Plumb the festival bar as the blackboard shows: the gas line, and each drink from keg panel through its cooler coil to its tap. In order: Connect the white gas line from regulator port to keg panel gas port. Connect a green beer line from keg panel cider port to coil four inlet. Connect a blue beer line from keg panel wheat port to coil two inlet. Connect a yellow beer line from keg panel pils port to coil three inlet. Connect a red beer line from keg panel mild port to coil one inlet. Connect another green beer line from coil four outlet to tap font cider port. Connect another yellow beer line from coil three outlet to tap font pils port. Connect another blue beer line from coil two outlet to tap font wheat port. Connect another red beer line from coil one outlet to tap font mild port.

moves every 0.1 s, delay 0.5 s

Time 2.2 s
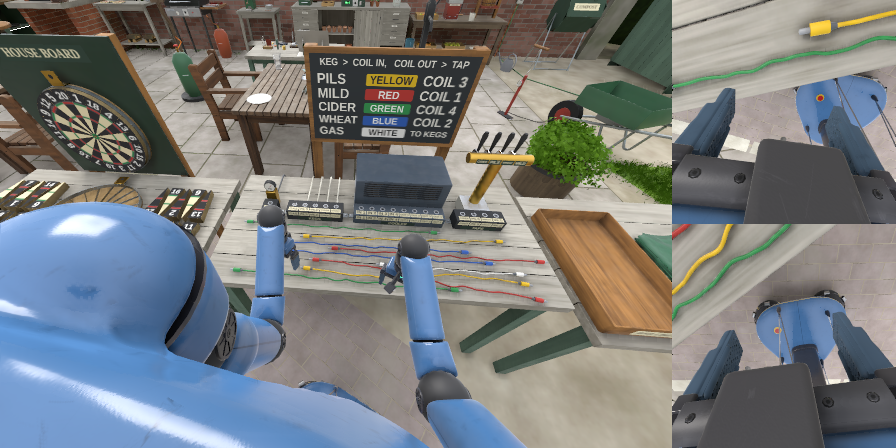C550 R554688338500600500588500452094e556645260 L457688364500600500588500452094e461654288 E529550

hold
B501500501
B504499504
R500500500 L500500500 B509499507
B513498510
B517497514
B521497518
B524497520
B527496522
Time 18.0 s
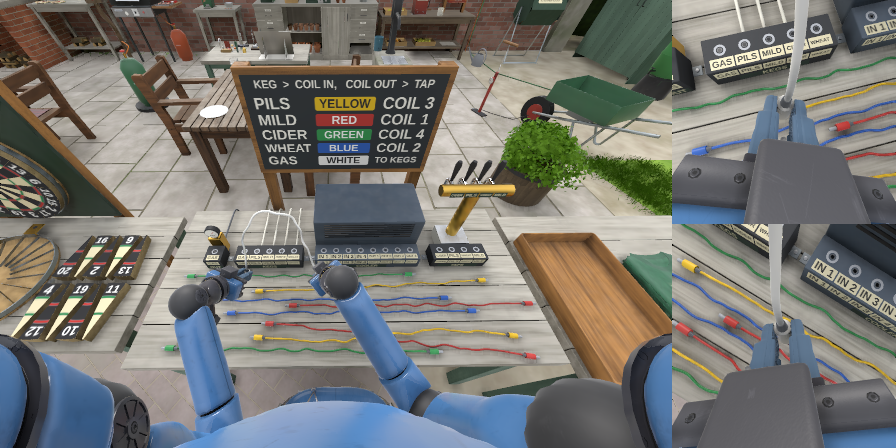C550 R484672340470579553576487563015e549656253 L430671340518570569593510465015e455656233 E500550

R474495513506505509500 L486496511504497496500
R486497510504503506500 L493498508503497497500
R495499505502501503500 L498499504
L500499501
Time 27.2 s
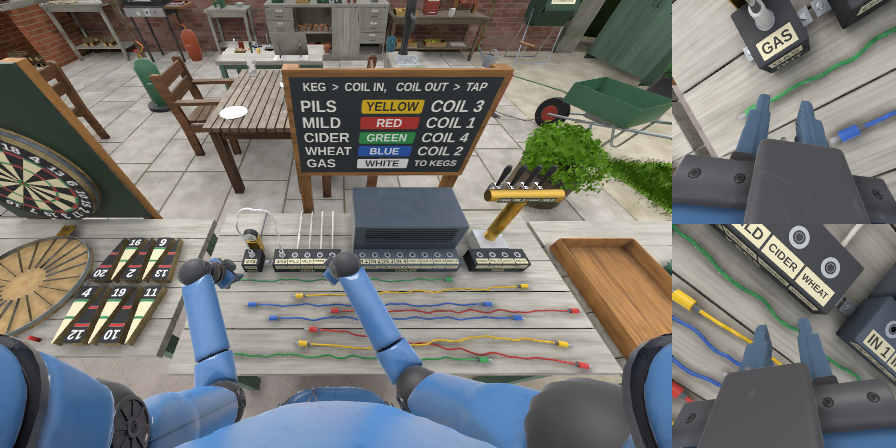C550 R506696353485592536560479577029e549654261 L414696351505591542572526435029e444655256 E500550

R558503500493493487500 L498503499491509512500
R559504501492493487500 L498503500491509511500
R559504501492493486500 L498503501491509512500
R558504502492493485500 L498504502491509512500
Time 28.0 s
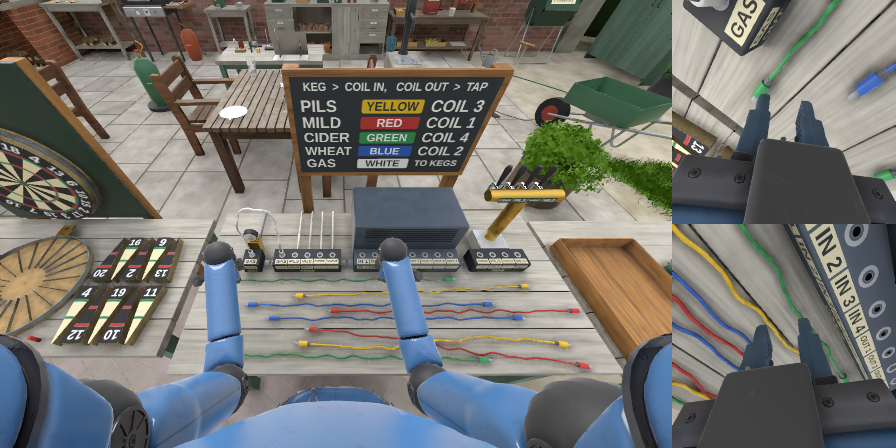C550 R556699351516597515532480592029e556654264 L412698349479596517541525412029e445654263 E500550

R544507507492492485500 L497508507490509513500
R537508508492492486500 L497508508491509512500
R527509508494493487500 L498509507492508510500
R519509508495495490500 L498509506494506508500
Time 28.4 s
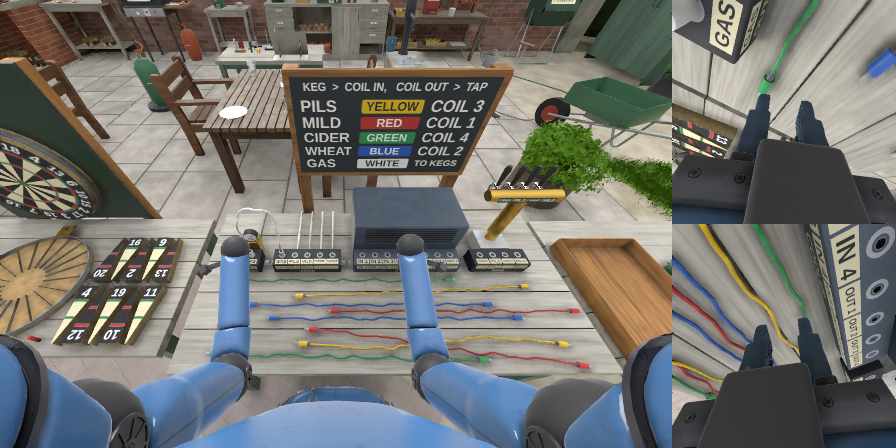C550 R581701352535593507517487598029e559652270 L411701351462592507523517404029e446652268 E500550

R511509507497496493500 L499510506496505506500
R505507504499498496500 L499507504
L500503501
L500500499500500500500
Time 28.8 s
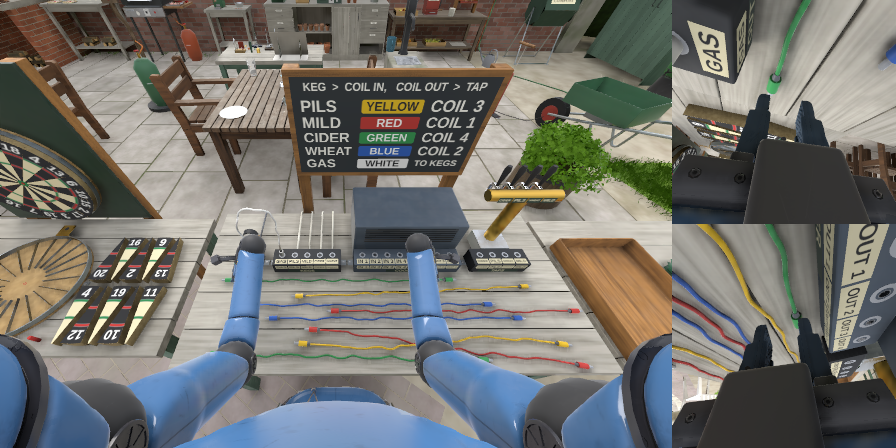C550 R598704355553585501504496600029e560650275 L409704354446584501507505400029e448650275 E500550

R500500500
hold
hold
hold
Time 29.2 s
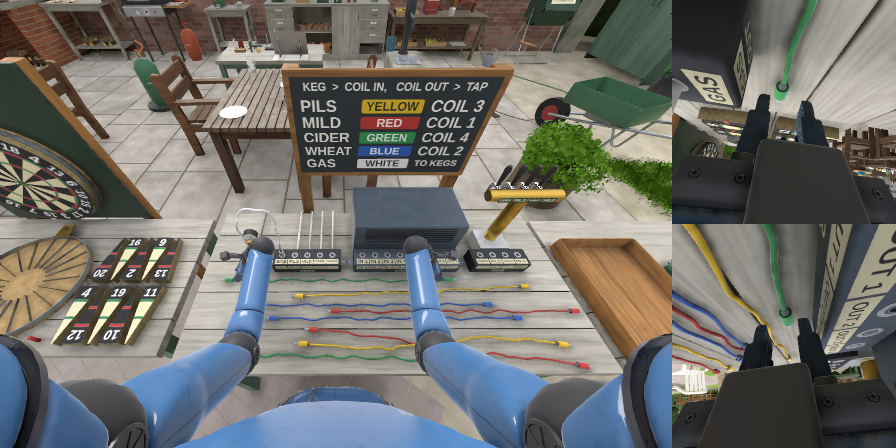C550 R602708358560580501499500600029e561649278 L409708356440580500501500400029e448649277 E500550

hold
L500500501
hold
hold
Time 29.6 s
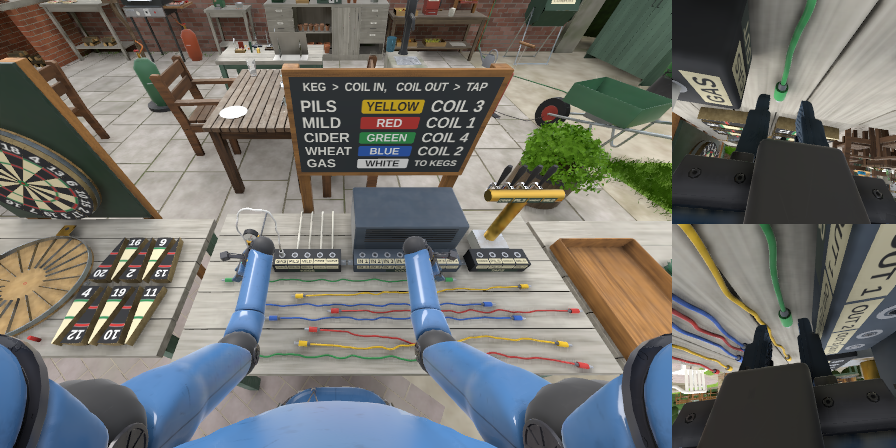C550 R602708358560580501499500600029e561649279 L409708356440580500501500400029e448649277 E500550

hold
R509500500 L492500500
R517502500 L485501500
R522506500 L480505501
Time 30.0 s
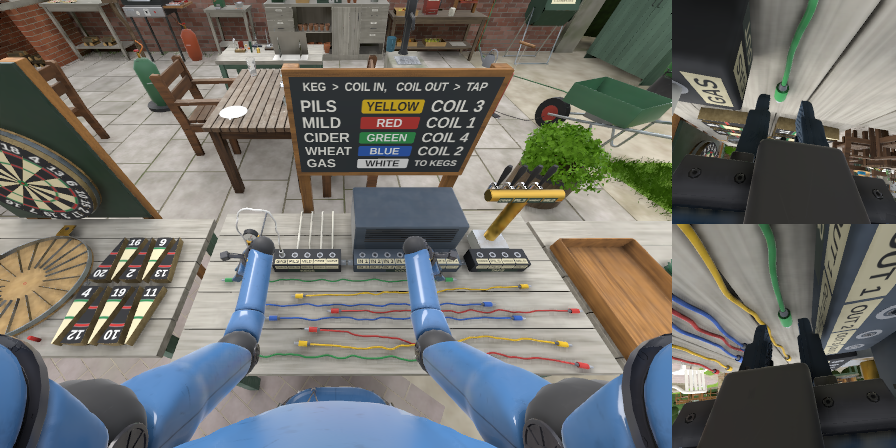C550 R602708358560580501499500600029e561649279 L409708356440580499501500400029e448649278 E500550

R524510500499500500500 L479510501
R518514500 L484515500
R511516500 L491517500
R505515500 L495514500
R501510500 L499510500
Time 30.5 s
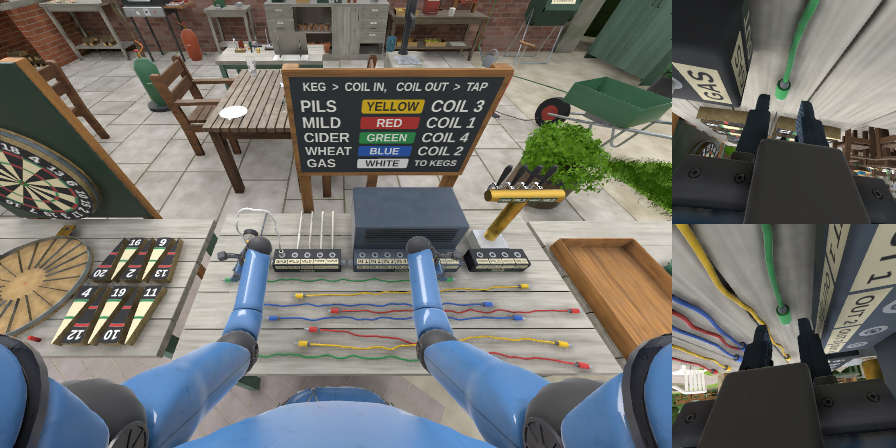C550 R607709358560580501499500600029e563649280 L405709356440580500501500400029e446649278 E500550

R499505500 L500506500
R499502500 L500503500
R500501500
hold
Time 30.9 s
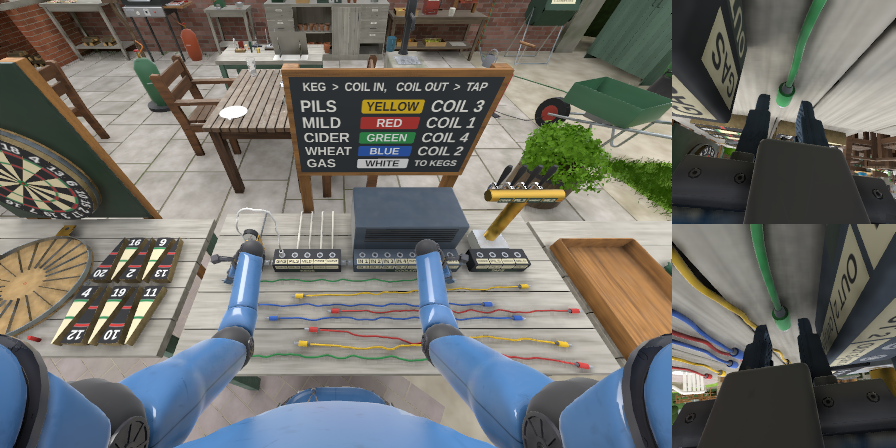C550 R614715358560580500499501600029e565647282 L399715356440580499501500400029e444648280 E500550

hold
R500500500500500500471 L501500499500500500471
hold
hold
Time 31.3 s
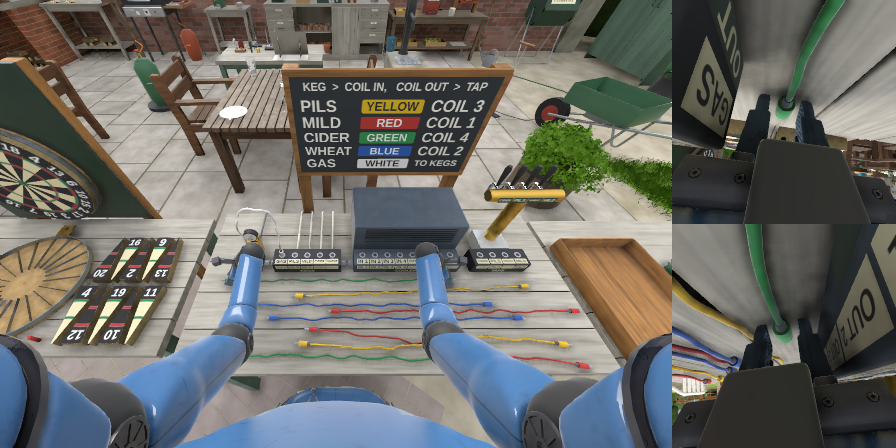C550 R614718358560580500499501600029e565647283 L398718357440580499501500400029e444647281 E500550

hold
hold
hold
hold
hold
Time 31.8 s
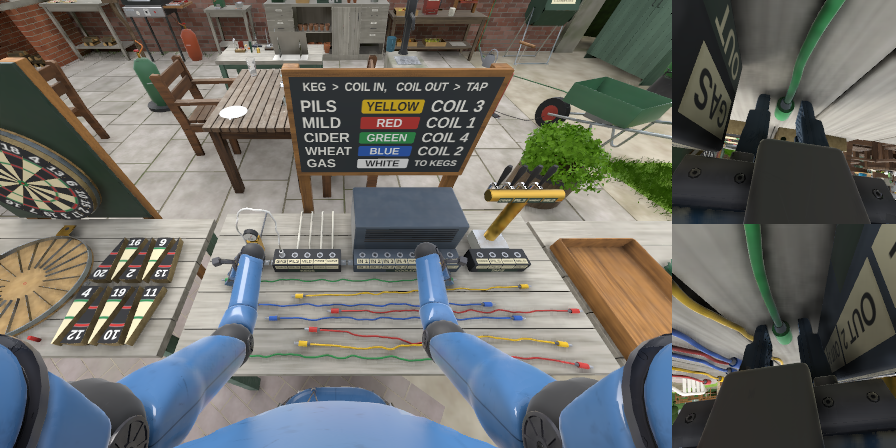C550 R614718358560580500499501600029e565647283 L399718357440580500501500400029e444647281 E500550

R499490499502502502500 L501490500501499499500
R498481499504504505500 L502481500503497497500
R497477498506506509500 L504476499505495494500
R495476497508508511500 L506475499506494491500
R494475497510510512500 L509475499507493490500
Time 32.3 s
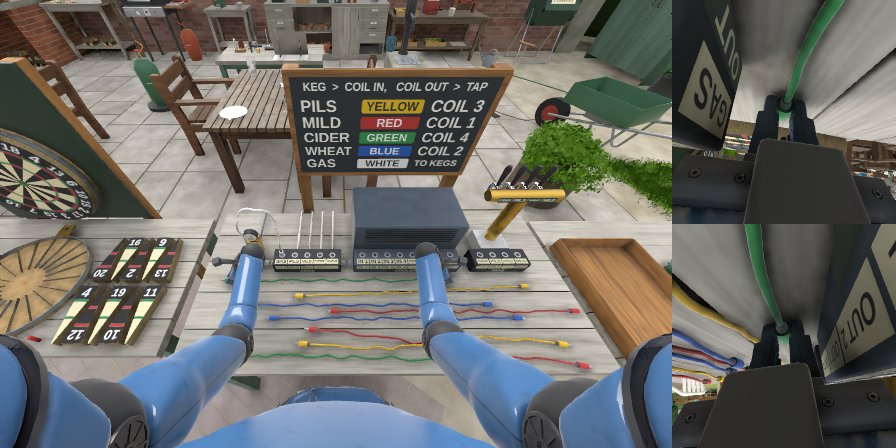C550 R614718358560580500499500600015e565647283 L399718357440580500501500400015e444647281 E500550

R493475497510510513500 L510475499507492490500
R493476497509510513500 L511476499507492491500
R492477497509510513500 L512476500507493491500
R492477496509510513500 L513476500507493490500
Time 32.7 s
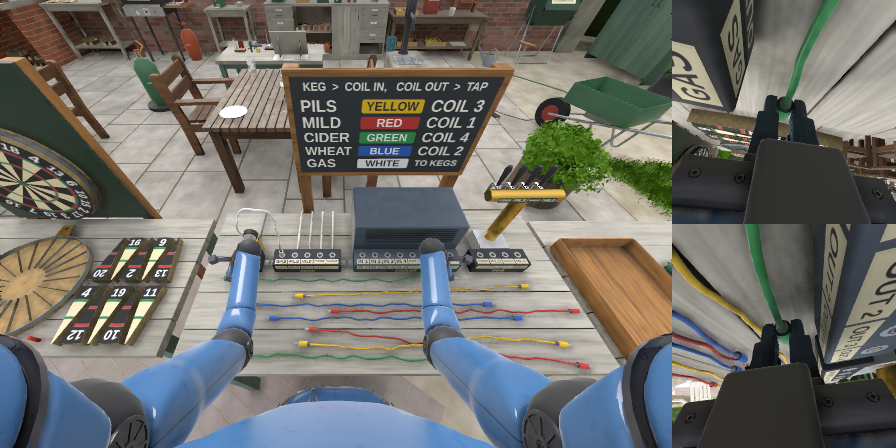C550 R613710358552585502506493600015e566649278 L400710357446584501506506400015e444649277 E500550

R492476496509509513500 L514477500507492490500
R491476497510509512500 L515477500508492490500
R490476497510510512500 L516476500508492490500
R490476496509510513500 L517476500507492490500
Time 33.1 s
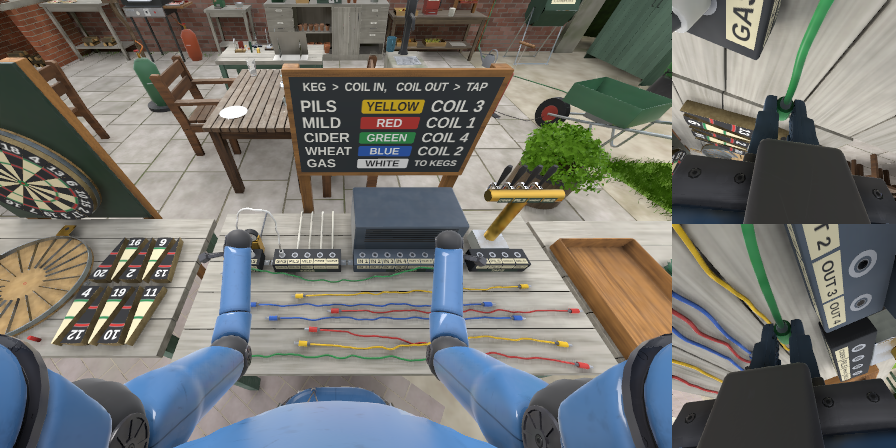C550 R610699356535593509524482595015e567650274 L405699356458591506519515403015e444650274 E500550

R490476496509510513500 L519477500507493490500
R489476496510510513500 L520476500508493490500
R489475496510509513500 L521475500508492489500
R488474497509509513500 L522475499508492489500
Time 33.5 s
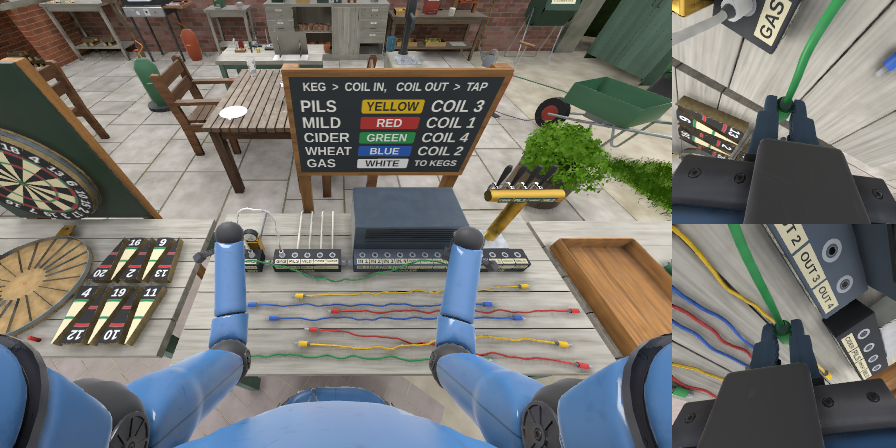C550 R606690355521596518540475588015e568651271 L410690357470595512531522408015e444651273 E500550

R487473497509510513500 L522475499508492489500
R486473496510510513500 L524474500508492489500
R486472496510509513500 L526473499508492489500
R486471497509509513500 L528471498509491489500
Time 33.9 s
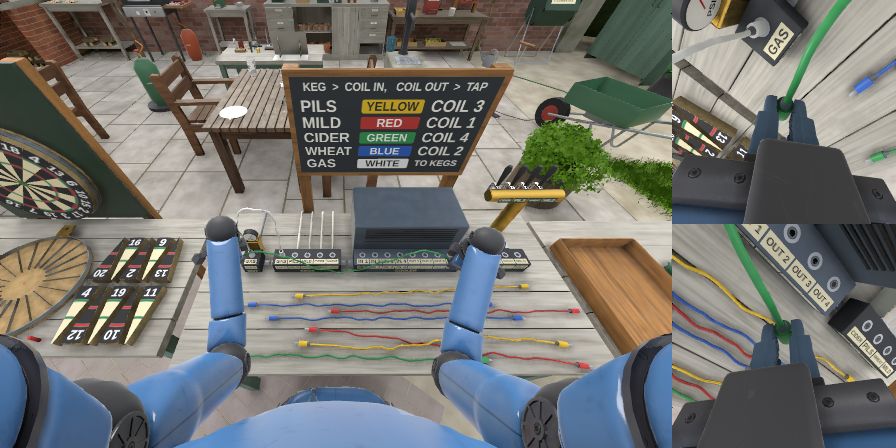C550 R601677353504595532560472575015e569653266 L420677356484596522547527416015e444651271 E500550

R485469497509509513500 L530470498509491488500
R483468497510509512500 L533468498509491487500
R481466497510509512500 L536467497509491487500
R480465498509509512500 L539466496510491487500
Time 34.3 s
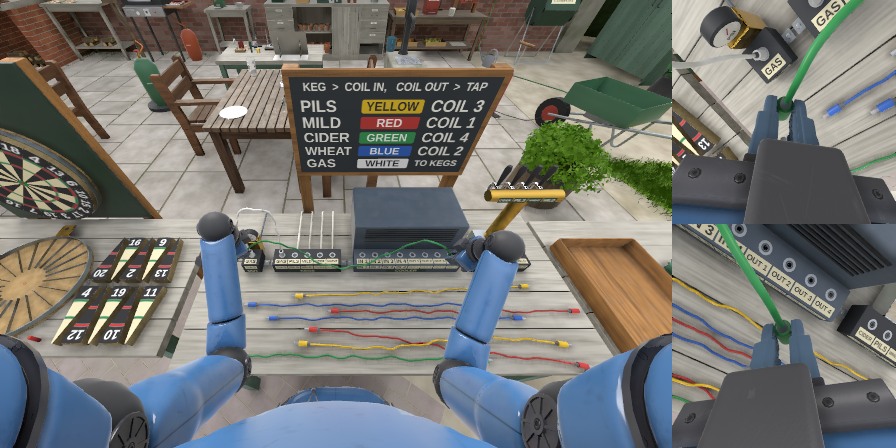C550 R595665351492588546575475561015e568654263 L430666356496594533562528427015e445652270 E500550

R480465499508508512500 L541465496510491487500
R479466500508507510500 L542465496509491488500
R479466502507506508500 L543466496509491488500
R479467505505505507500 L544467497509492488500
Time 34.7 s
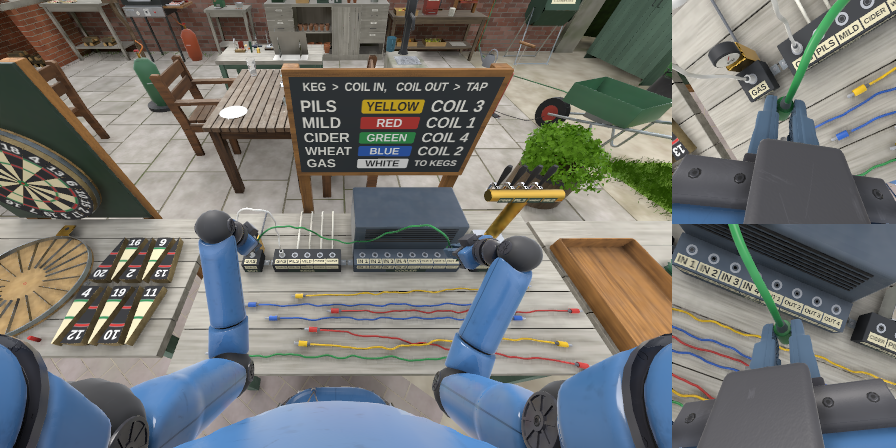C550 R588652350483578560587483546015e567654259 L444652355507589546576525440015e447652268 E500550

R478469507504504506500 L544468499509492488500
R477471513503503504500 L545470504509491488500
R478476519503502503500 L542475511509491488500
R485492529 L529491524507494491500
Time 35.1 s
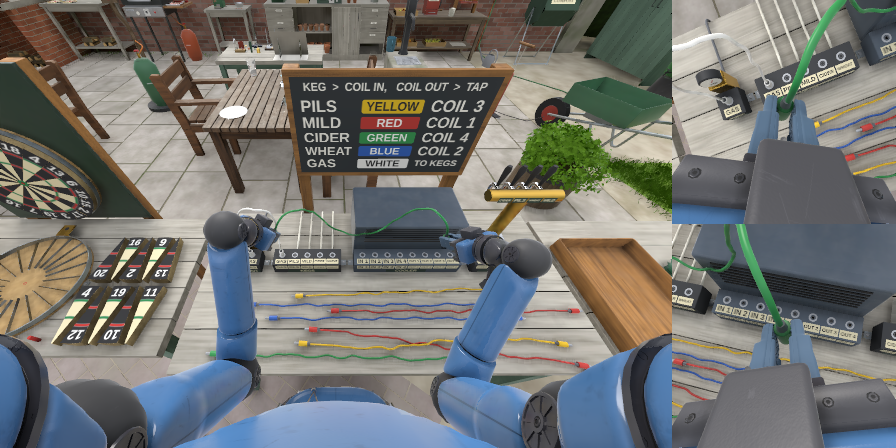C550 R579636350480567571594493533015e566654260 L463637354515579560588517455015e452653268 E500550

R492510536501500501500 L515508535505496494500
R497528534 L505528534
R499542527 L500543527
R500549520 L498550520
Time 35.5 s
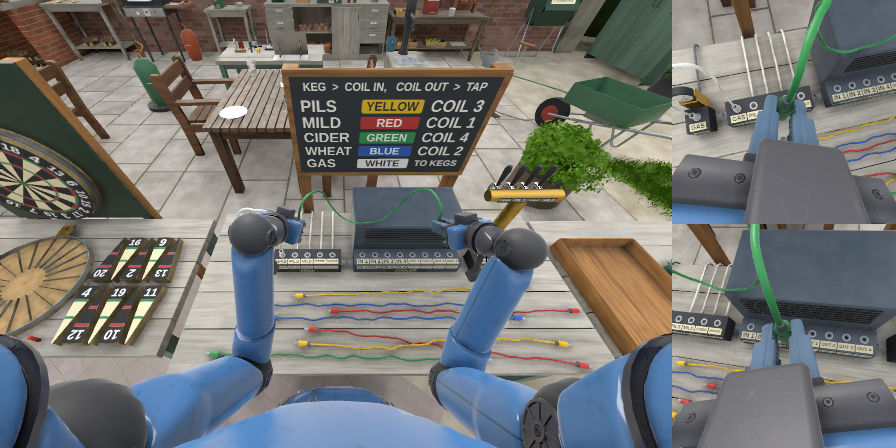C550 R569623354479561576596499528015e566652269 L483623355519566572595506470015e460651271 E500550

R501551515 L498551515
R501553512 L498552512
R501554510 L498554511
R502555507 L497556508
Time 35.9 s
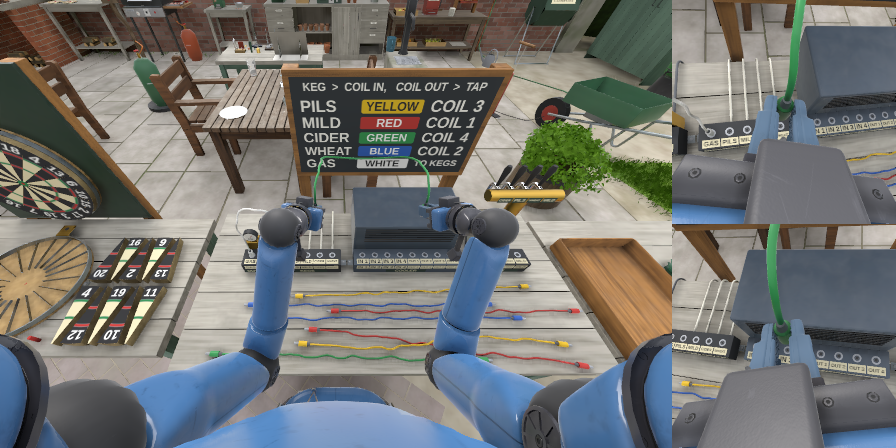C550 R566630368478560577596500527015e564652269 L489630368520561577597500475015e459652269 E500550

R503555504 L496556505500500500500
R504555501 L495555503
R505553500 L495554501
R504549499 L496549499
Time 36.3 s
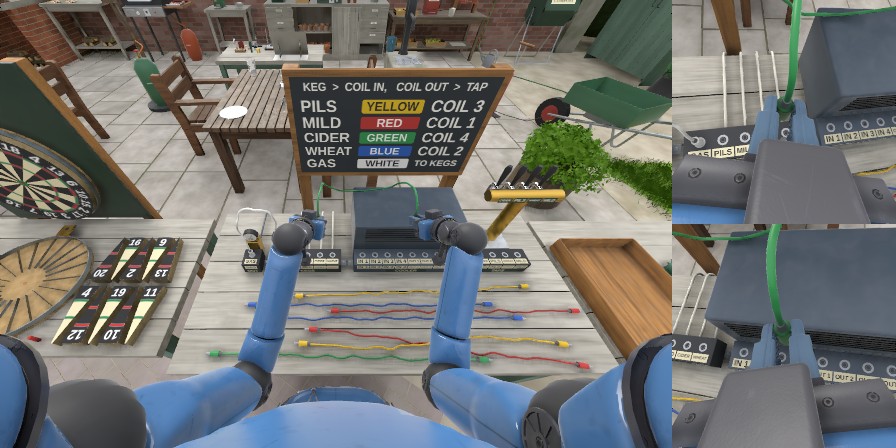C550 R565652376478560577596500527015e562654262 L489652375520560577597500475015e456654262 E500550

R502542500 L497543499
R501532500 L498532500
R500521500 L499521500
R500511499 L500511500
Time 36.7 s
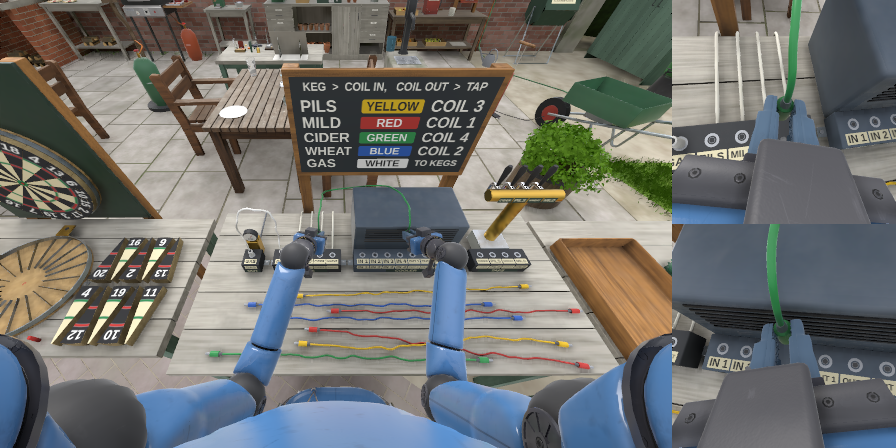C550 R566676378478560577596500527015e561655256 L488676377520560577597500475015e454655256 E500550

hold
hold
hold
hold
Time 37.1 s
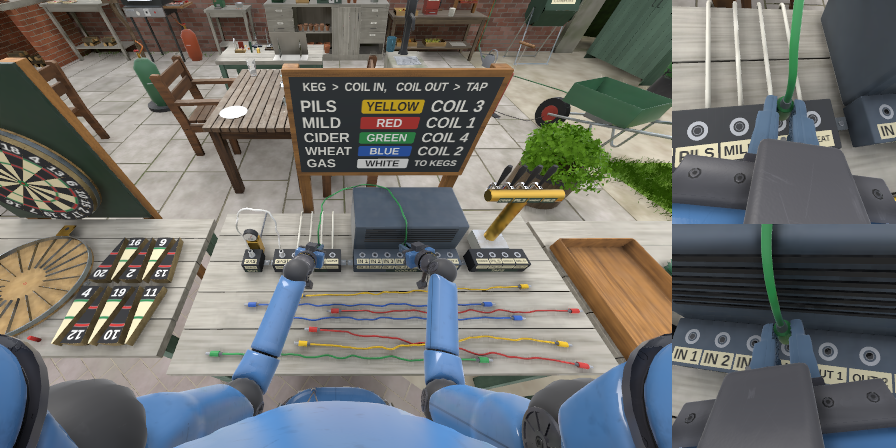C550 R567693378478560577596500527015e561655255 L487693377520560577597500475015e454655255 E500550

hold
R499503500 L500502500501500500500
R499506500500500501500 L500505499501500499500
R499508500 L500507499
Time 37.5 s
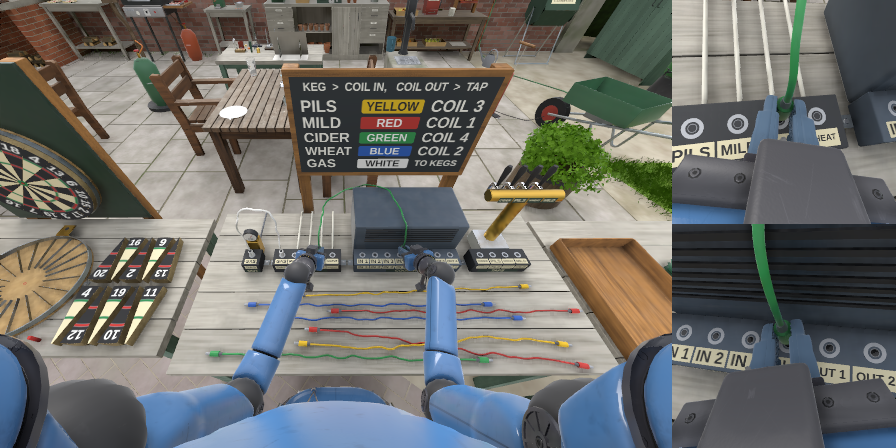C550 R567695378478560577596500527015e561656255 L487695378520560577597500475015e454655255 E500550

R500508500 L500507500
R500509500 L500509500
R500510500 L500511500
R500515500 L500515500
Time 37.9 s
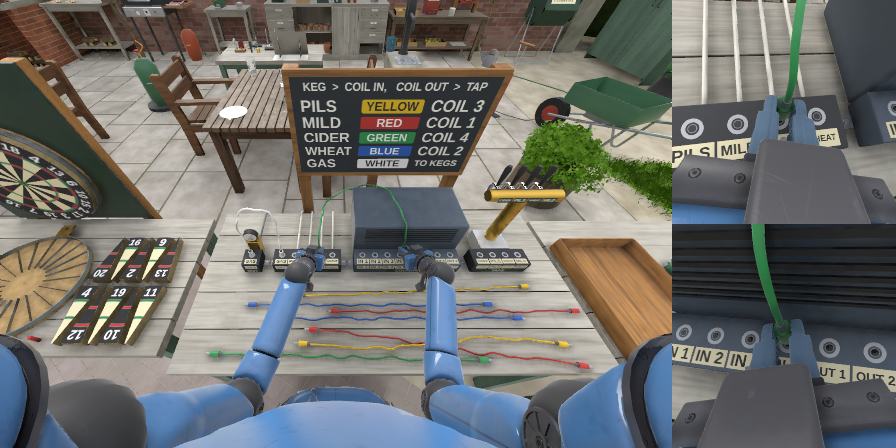C550 R567696378478560577596500527015e561655255 L487696377520560578597500475015e454655255 E500550

R500520500 L500519500
R500521500 L500520499
R500523500 L500521500
R500521500 L500521500
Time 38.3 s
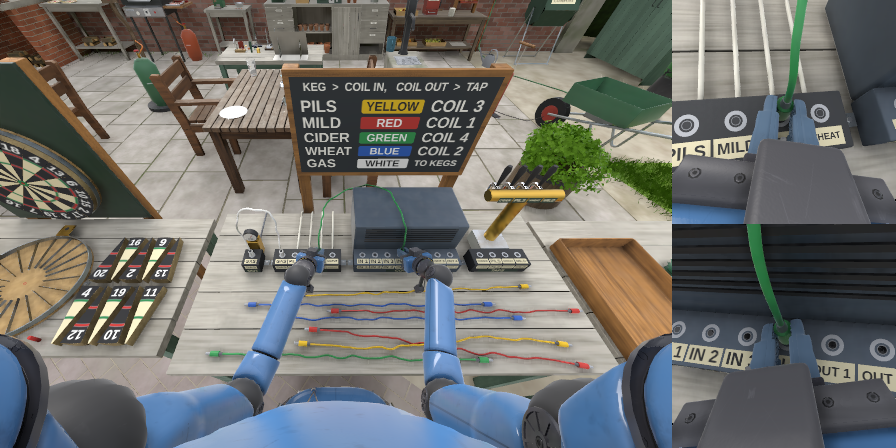C550 R567699378478559577596500527015e561655256 L487699378521559578597499475015e454655256 E500550

R500520500 L500520500
R499513500 L500513500
R499506500 L500506500
R499502500 L500501500
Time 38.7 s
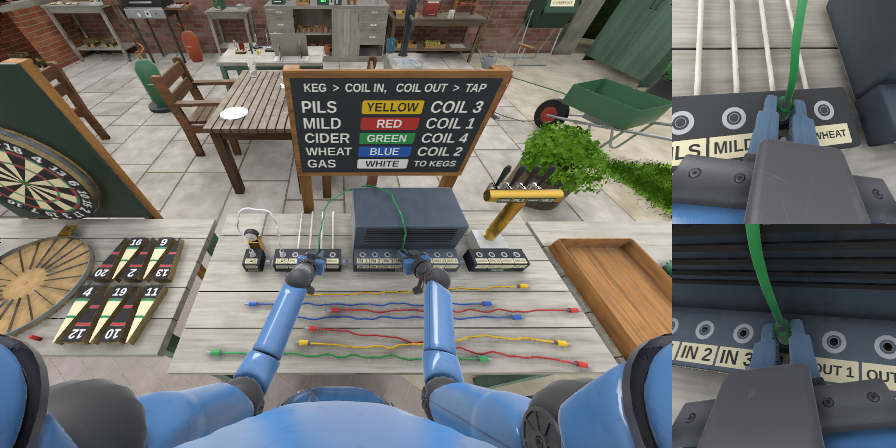C550 R568702380478557579596500527015e562655259 L488702380521556580597500475015e454655259 E500550

R500498500 L500498500
hold
L500498500500500500500
hold
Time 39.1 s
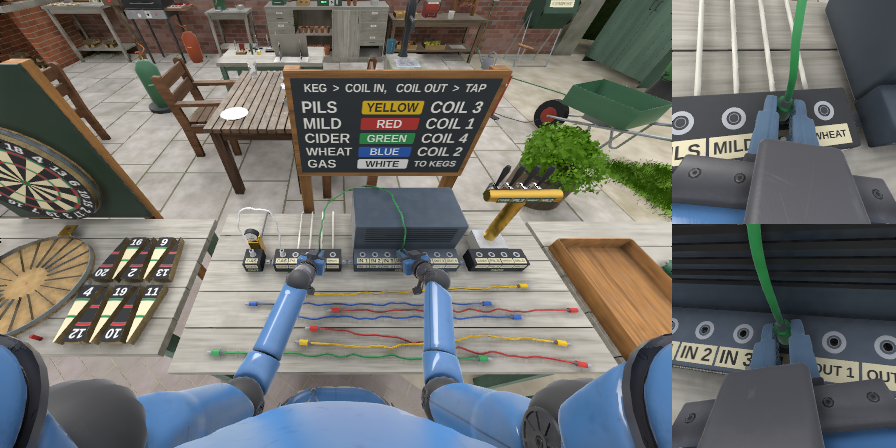C550 R567702379478557579596500527015e561656257 L487701379521557580597500475015e454656257 E500550

hold
R500498500501500500514 L500498500501500500514
hold
hold
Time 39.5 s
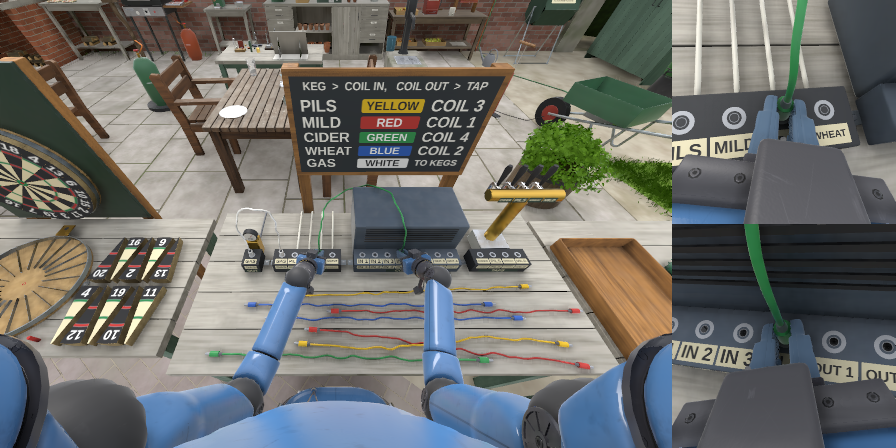C550 R567701378478560577596500527015e561655256 L487701377520560577597499475015e454655255 E500550

hold
hold
hold
R501499493 L498499493
R505495483 L495495482
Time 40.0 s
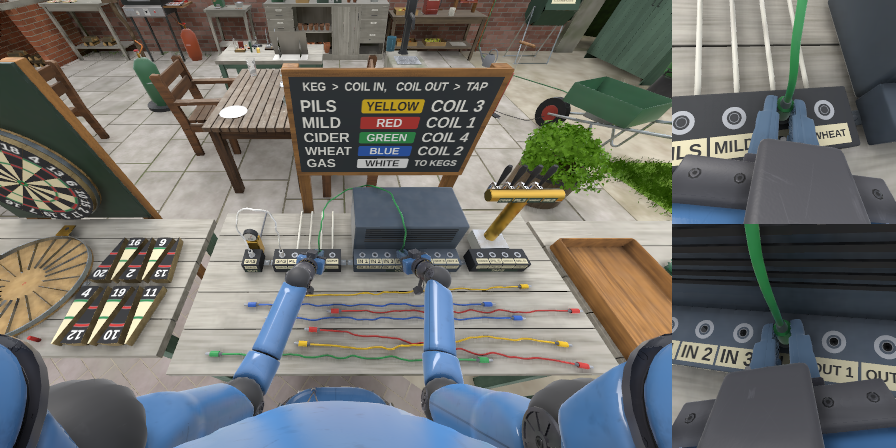C550 R567702378478560577596500527015e561655256 L487701377520560578597500475016e454655255 E500550

R509492474498498498500 L492492473498502502500
R511492469495495494500 L490492469495505507500
R512494470492493490500 L489493470492508510500
R514496474491491488500 L488495475491509511500
